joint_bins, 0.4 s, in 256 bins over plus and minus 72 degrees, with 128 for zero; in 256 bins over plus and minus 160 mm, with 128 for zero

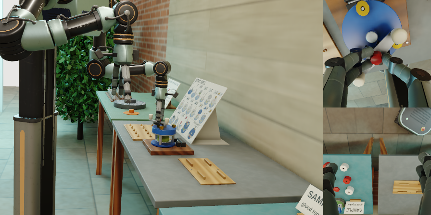R joints 0 54 125 59 -108 -91, 384 -371 349, 3 0 -100, -50 87 -1, 126, tips 0 -75 146, 12 74 147, -12 74 147. L joints -10 9 110 9 -100 100, 360 275 154, 0 0 -100, 13 -99 0, 13, tips 0 16 146, 12 -14 147, -12 -14 147. Torso joints 931. Base. Camera 739 -1454 519, -21 96 -18, 97 22 7

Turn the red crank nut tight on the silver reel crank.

128 128 128 128 128 128 255 128 128 128 128 128 128 128 128 128 127 128 128 128 128 52 0 128 120 126 128 130 126 128 133 126 128 128 128 128
